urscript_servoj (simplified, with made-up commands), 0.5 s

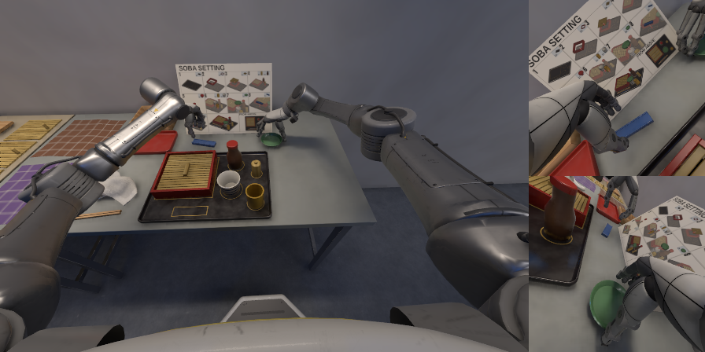R joints 76 29 -88 34 -44 49 115, 805 -71 857, 1 2 -100, 43 90 2, 104, tips 9 -10 133, 25 112 135, 7 112 135, -11 113 132. L joints 54 42 -41 84 49 -68 27, 799 248 911, -1 0 -100, -97 26 1, 53, tips 13 -16 134, 25 -86 135, 6 -86 135, -11 -86 131. Torso joints 694. Base. Head -3 50. Camera 135 -3 1387, 64 -3 -77, -5 -100 0
right: servoj([1.3260, 0.4985, -1.5344, 0.5860, -0.7765, 0.8614, 2.0128])
right: rq_move(0)
right: set_thumb([0.009, -0.010, 0.133])
right: set_index([0.025, 0.112, 0.135])
right: set_middle([0.007, 0.112, 0.135])
right: set_ring([-0.011, 0.113, 0.132])
left: servoj([0.9361, 0.7362, -0.7193, 1.4600, 0.8498, -1.1912, 0.4716])
left: rq_move(124)
left: set_thumb([0.013, -0.016, 0.134])
left: set_index([0.025, -0.086, 0.135])
left: set_middle([0.006, -0.086, 0.135])
left: set_ring([-0.011, -0.086, 0.131])
set_torso([0.694])
set_base([0.000, 0.000, 0.0000])
set_head([-0.0513, 0.8730])

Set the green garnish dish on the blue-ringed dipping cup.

right: servoj([1.3154, 0.4872, -1.5320, 0.5670, -0.7721, 0.8607, 1.9965])
right: set_ring([-0.011, 0.113, 0.131])
left: rq_move(125)
left: set_index([0.025, -0.085, 0.135])
left: set_ring([-0.011, -0.087, 0.131])
set_base([0.000, 0.000, -0.0003])
set_head([-0.0497, 0.8729])
